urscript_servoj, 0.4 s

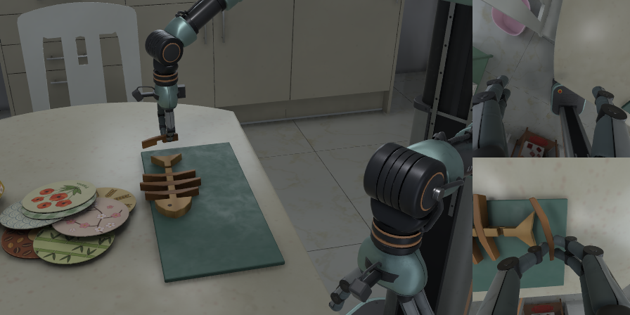R joints -25 54 79 55 -60 110, 268 -585 72, -2 -5 -100, -49 -87 6, 4, tips 0 -11 145, 12 10 146, -12 10 146. L joints 24 0 77 0 -101 90, 544 237 182, 0 0 -100, 0 -100 0, 126, tips 0 75 145, 12 -74 147, -12 -74 147. Torso joints 867. Base. Camera 1083 527 773, -60 -63 -49, -72 69 0
servoj([-0.4314, 0.9443, 1.3733, 0.9651, -1.0436, 1.9260]) # right
rq_move(248) # right
set_thumb([0.000, -0.011, 0.145]) # right
set_index([0.012, 0.010, 0.146]) # right
set_middle([-0.012, 0.010, 0.146]) # right
servoj([0.4183, 0.0003, 1.3462, -0.0006, -1.7652, 1.5705]) # left
rq_move(0) # left
set_thumb([0.000, 0.075, 0.145]) # left
set_index([0.012, -0.074, 0.147]) # left
set_middle([-0.012, -0.074, 0.147]) # left
set_torso([0.867])
set_base([0.000, 0.000, 0.0000])

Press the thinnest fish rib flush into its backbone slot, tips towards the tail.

servoj([-0.4027, 0.9134, 1.3921, 0.9302, -1.0405, 1.2894]) # right
rq_move(255) # right
set_thumb([0.000, 0.003, 0.139]) # right
set_index([0.012, -0.001, 0.141]) # right
set_middle([-0.012, 0.000, 0.142]) # right
set_base([0.000, 0.000, 0.0001])
